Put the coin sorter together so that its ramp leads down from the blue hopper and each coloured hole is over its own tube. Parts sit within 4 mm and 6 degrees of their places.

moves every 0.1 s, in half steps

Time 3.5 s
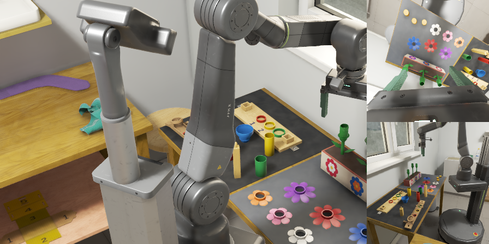C534 R586730572500600500414500550110e511631536

R497498499
B501503500
B503511500
R498500501 B506522500
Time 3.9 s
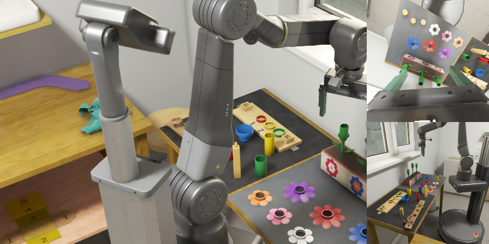C534 R584730574500600500414500550110e510631537

B510533500
B513543500
B515551501
B516556501
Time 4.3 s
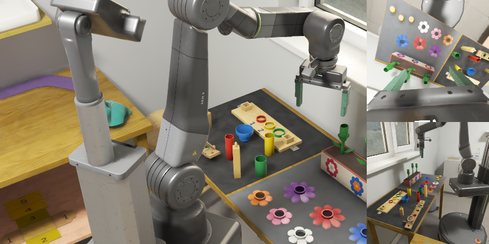C534 R572730587500600500414500550110e497631551

B517560500
B518563500
B519563501
B518561501
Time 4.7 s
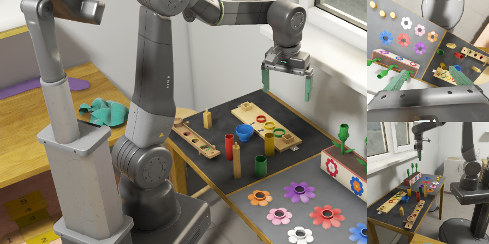C534 R550730610500600500413500550110e478632571

B517558500
B515553500
B513545500
B511536500
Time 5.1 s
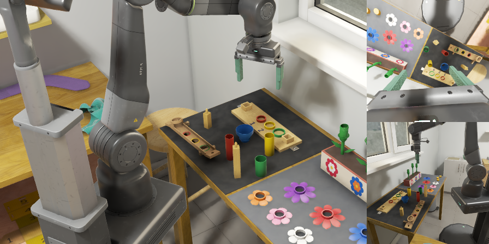C534 R534730627500600500413500550110e461632589

B508526500
B505516500
hold
hold
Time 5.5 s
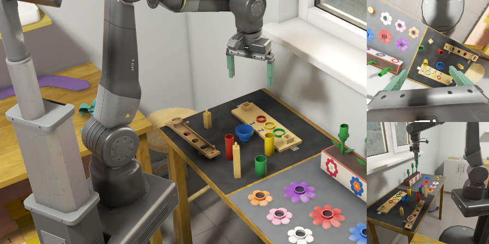C534 R530730632500600500413500550110e455632595

hold
hold
hold
R494506497500498500460
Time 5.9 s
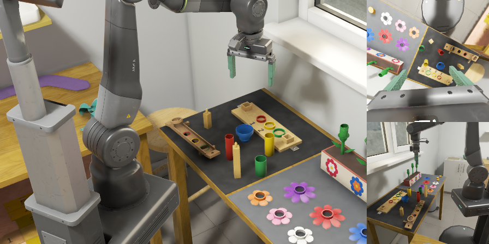C534 R531730631500600500413500550110e455632595

R491518492500494500460
R482534485500490500460
R475550480500484500500
R470564476500476500460
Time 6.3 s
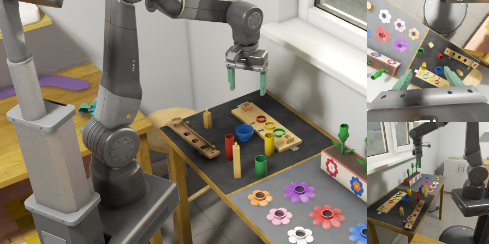C534 R527739628500600500409500541072e455631594

R469572474500470500461
R470572476500466500500
R473570477502464499500
R473572477502466499500
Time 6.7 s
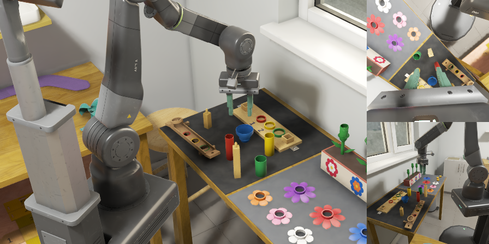C534 R521755622500600501401500516044e458632596

R474574478500468500500
R478572483499472498500
R486562487499480498500
R492544493500488500500
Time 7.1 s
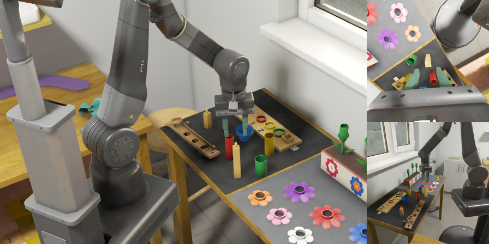C534 R517770619500600500400500498044e465635601

R495526496500494500500
R497512499
hold
hold
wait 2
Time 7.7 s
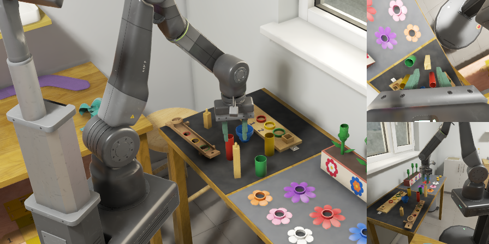C534 R517773619500600500400500497044e467637603

hold
R497498499
hold
R499498498
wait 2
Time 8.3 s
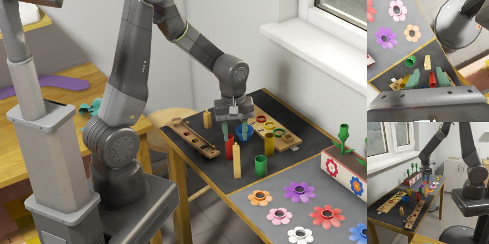C534 R517772619500600500400500497044e467637603

R497510499
R497524499
R498544501
R500562500
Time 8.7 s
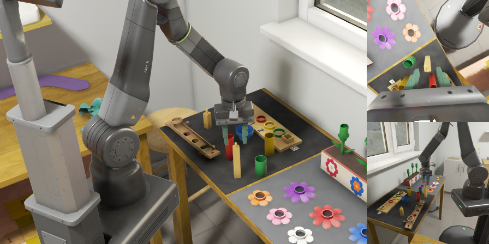C534 R516778619500600500400500497044e471639606

R500570500
R497566499
R497550499
R499530498
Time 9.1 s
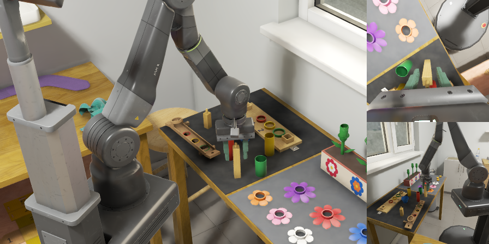C534 R516792619500600500400500497044e482647614

R499512498
R497502499
hold
R498498501500500500466
hold
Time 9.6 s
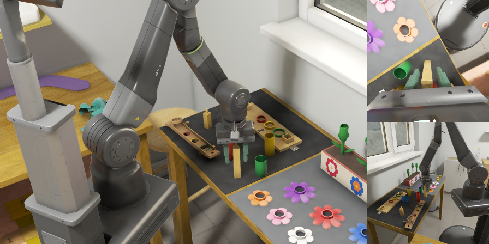C534 R516793619500600500400500497044e483648615

R499500498
hold
hold
hold
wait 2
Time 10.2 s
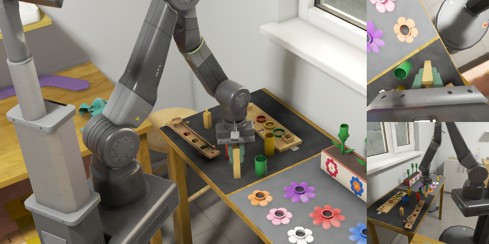C534 R517793619500600500400500497019e484648615

R498490501
R498476501
R497456499
R499438498
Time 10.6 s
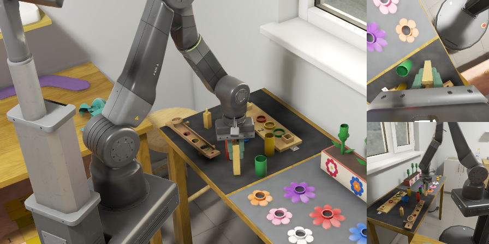C534 R517789619500600500400500497019e480645612

R499424498
R499418505500498500500
R503428529500496500500
R506444554500492500500
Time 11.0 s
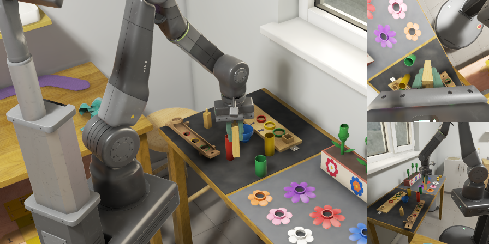C534 R517774620500600500400500496019e467637604

R511462579500490500500
R513476594500488500500
R515488602500486500500
R515494602501486502500
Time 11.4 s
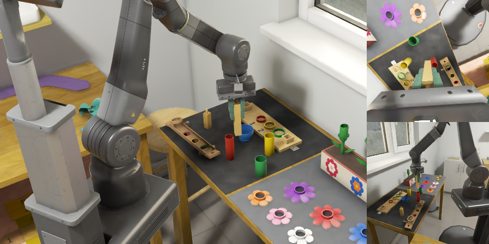C534 R519766638500600499401500487019e466639611

R515500602501484502500
R515506602502482499500
R515508602502482499500
R514510600502482499500
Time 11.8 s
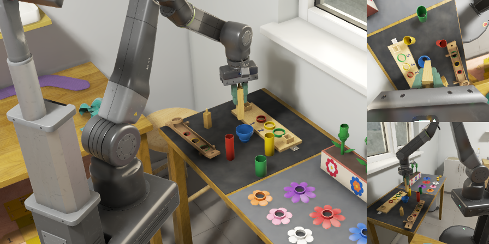C534 R524767664500600500404500473019e470645623

R514514600502482499500
R514516600502482499500
R515520598500482500500
R515524598500484500500
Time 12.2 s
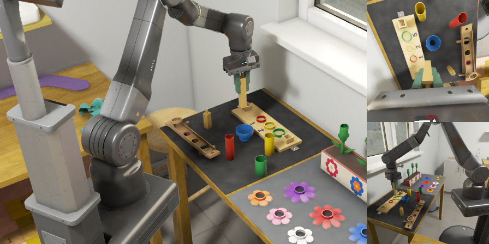C534 R527771686500600499408500460019e473655637

R514528596502488499500
R514532591502490499500
R511536575502490499500
R507538556503492501500
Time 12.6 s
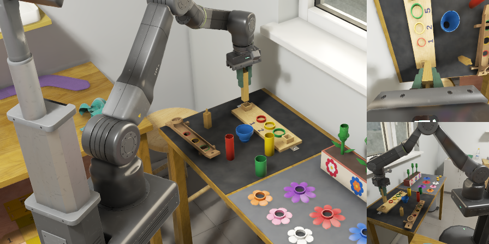C534 R530779705500600499412500453019e477669649

R505530532
R502522511500498500500
R500510500
hold
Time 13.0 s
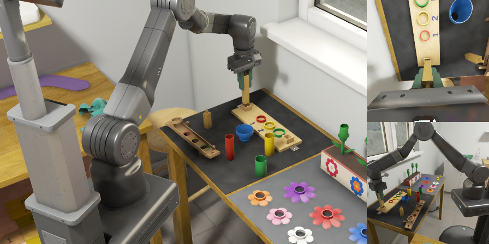C534 R531784710500600500413500451019e478674653

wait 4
R498498497
hold
R499498498
hold
hold
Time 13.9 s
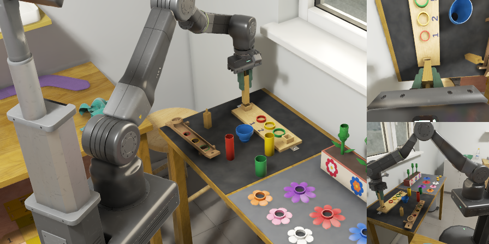C534 R531784710500600500413500451019e478674653

R499500498
R499502498
R500506500
R502506499
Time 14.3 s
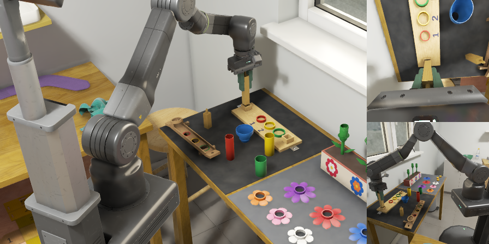C534 R531785710500600500413500451019e478674653

R501506497
R499508498
R499510498
R499510498
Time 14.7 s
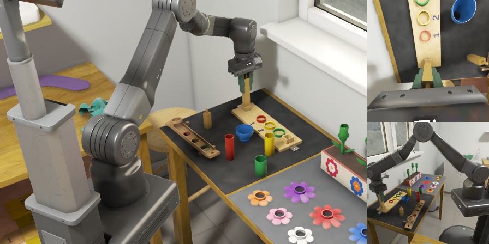C534 R531787710500600500413500451019e479675654

R497510499
R497512499
R497514499
R497514499
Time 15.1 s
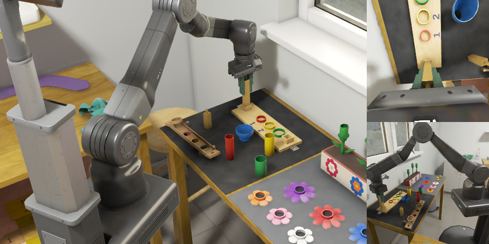C534 R531788710500600500413500451019e479677655

R497516499
R497516499
R497516499
R497516499
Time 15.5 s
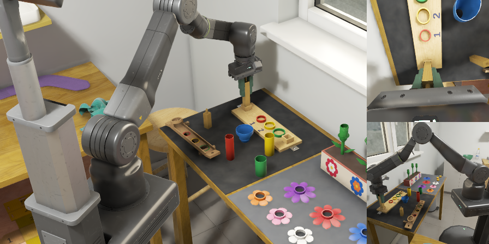C534 R531790710500600500413500451019e479678655

R497518499
R497522499
R497526499
hold
hold
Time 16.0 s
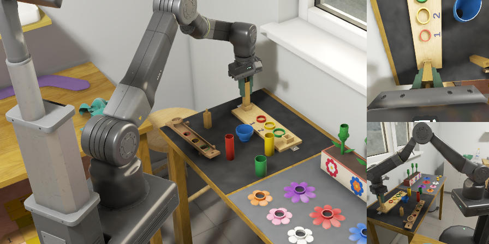C534 R531790710500600500413500451019e480678656

R497512499500500500519
R497500499
R497498499
hold
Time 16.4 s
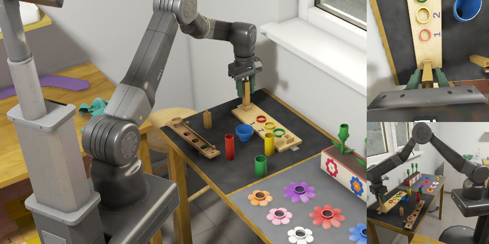C534 R531791710500600500413500451038e479678655

hold
hold
hold
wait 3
R499488498
